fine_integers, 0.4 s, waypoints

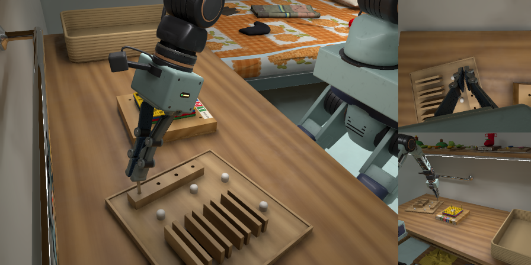R 649 69 88, 40 9 -91, 21 -98 0, 4. Camera 763 489 459, -39 -72 -57, -89 46 3
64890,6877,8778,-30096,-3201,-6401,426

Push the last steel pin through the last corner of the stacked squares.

64471,6504,12071,-30097,-3193,-6392,0
